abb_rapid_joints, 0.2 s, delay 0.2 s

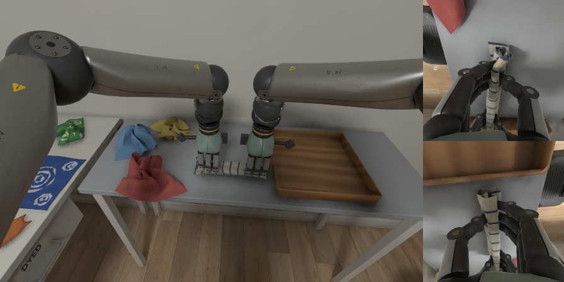R joints 110 14 -120 80 -67 24 -24, 603 -93 44, 0 1 -100, -100 1 0, 9, tips 0 -16 144, 23 11 146, 0 11 146, -23 11 146. L joints 110 8 -121 77 -66 25 -22, 605 54 44, 1 -1 -100, 100 -1 1, 5, tips 0 13 143, 23 1 146, 0 -9 146, -23 -11 146. Torso joints 616. Base. Camera 140 7 551, 75 7 -66, 9 -100 0
T_ROB_R: MoveAbsJ [110.1,13.8,-120.3,80.0,-67.4,23.8,-23.5], vmax, fine, tool0;
T_ROB_R: g_MoveTo 9.3;
T_ROB_R: Set_thumb [0.0,-15.9,144.1];
T_ROB_R: Set_index [23.0,11.1,146.1];
T_ROB_R: Set_middle [0.0,11.1,146.2];
T_ROB_R: Set_ring [-23.0,11.1,146.3];
T_ROB_L: MoveAbsJ [110.2,7.9,-121.0,76.8,-66.2,25.4,-21.8], vmax, fine, tool0;
T_ROB_L: g_MoveTo 4.8;
T_ROB_L: Set_thumb [0.0,13.1,143.2];
T_ROB_L: Set_index [23.0,0.9,145.7];
T_ROB_L: Set_middle [0.0,-9.4,146.2];
T_ROB_L: Set_ring [-23.0,-11.0,145.7];
Set_torso [615.6];
Set_base [0.0,0.0,0.0];

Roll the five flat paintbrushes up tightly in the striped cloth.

T_ROB_R: MoveAbsJ [110.1,13.7,-120.3,79.9,-67.4,23.9,-23.6], vmax, fine, tool0;
T_ROB_R: g_MoveTo 0.0;
T_ROB_R: Set_thumb [0.0,-9.2,142.1];
T_ROB_R: Set_index [23.0,8.0,145.5];
T_ROB_R: Set_middle [0.0,6.9,145.5];
T_ROB_R: Set_ring [-23.0,8.4,144.6];
T_ROB_L: MoveAbsJ [110.2,7.8,-121.1,76.7,-66.2,25.4,-21.8], vmax, fine, tool0;
T_ROB_L: g_MoveTo 0.0;
T_ROB_L: Set_thumb [0.0,8.6,141.5];
T_ROB_L: Set_index [23.0,3.2,144.6];
T_ROB_L: Set_middle [0.0,-6.5,145.1];
T_ROB_L: Set_ring [-23.0,-8.1,144.6];
Set_base [4.6,0.0,0.0];
